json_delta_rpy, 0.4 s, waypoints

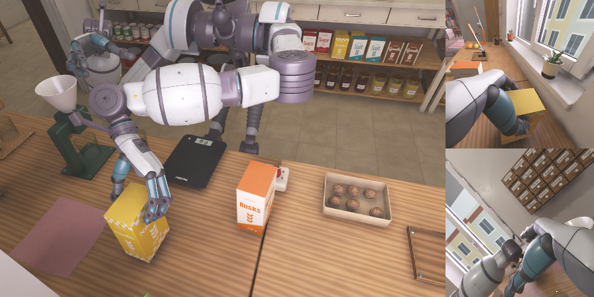R 633 -184 343, 39 91 -17, 91 -36 20, 119, tips 21 -14 152, 30 130 154, 6 130 155. L 946 24 163, 61 -5 -79, -8 -100 0, 63, tips 21 -16 153, 30 -99 154, 6 -100 154. Camera 1227 348 697, -67 -25 -70, -29 95 -5

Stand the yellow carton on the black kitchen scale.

{"right": {"position": {"x": -1.3, "y": -0.1, "z": 0.6}, "rotation": {"roll": 0.0, "pitch": 0.0, "yaw": -0.1}}, "left": {"position": {"x": -76.0, "y": 1.4, "z": 31.2}, "rotation": {"roll": 0.0, "pitch": -0.1, "yaw": -9.1}, "grip": 0.41, "thumb": {"thumb_x": 1.9, "thumb_y": -20.1, "thumb_z": -2.7}, "index": {"index_x": -0.1, "index_y": 12.8, "index_z": -1.6}, "middle": {"middle_x": 0.2, "middle_y": 8.3, "middle_z": -1.6}}}
